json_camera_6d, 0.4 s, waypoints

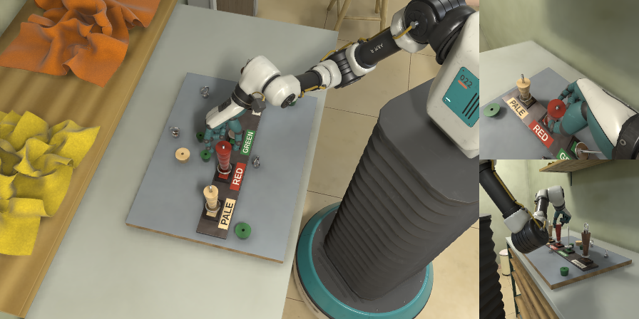R -43 -31 1181, 4 80 60, -99 9 -5, 31, tips 15 15 124, 14 78 126, 6 44 71, -10 40 63, -22 40 55. Base. Camera 1162, 0 -52 -86
{"arm": {"position": [-0.043, -0.031, 1.181], "rotation": [0.095, 0.599, -0.795, -0.995, 0.092, -0.050], "gripper": 0.031, "thumb": [0.015, 0.015, 0.124], "index": [0.014, 0.078, 0.126], "middle": [0.006, 0.044, 0.071], "ring": [-0.010, 0.040, 0.063], "little": [-0.022, 0.040, 0.055]}, "base": [0.000, 0.000, 0.000]}

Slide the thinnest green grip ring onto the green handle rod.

{"arm": {"position": [-0.047, -0.053, 1.191], "rotation": [-0.060, 0.530, -0.846, -0.998, -0.060, 0.033], "gripper": 0.026, "thumb": [0.015, 0.020, 0.124], "index": [0.014, 0.073, 0.126], "middle": [0.006, 0.044, 0.074], "ring": [-0.010, 0.040, 0.066], "little": [-0.021, 0.039, 0.060]}, "base": [0.000, 0.000, 0.000]}
